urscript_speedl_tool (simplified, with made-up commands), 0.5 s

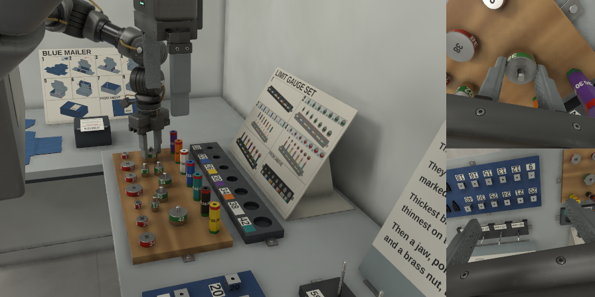R -69 154 513, 0 100 0, -40 0 92, 110. L -193 509 1091, 1 100 0, 67 0 74, 37. Base. Camera 540, 1 41 91, 100 -3 0

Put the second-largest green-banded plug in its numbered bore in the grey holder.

right: speedl(in_tool([0.000, 0.000, 0.000, 0.00, 0.00, 0.00]), a=5)
right: rq_move(0)
left: speedl(in_tool([-0.141, 0.005, -0.135, 0.00, 0.00, 0.00]), a=5)
left: rq_move(192)
set_base([0.000, 0.000, 0.000])
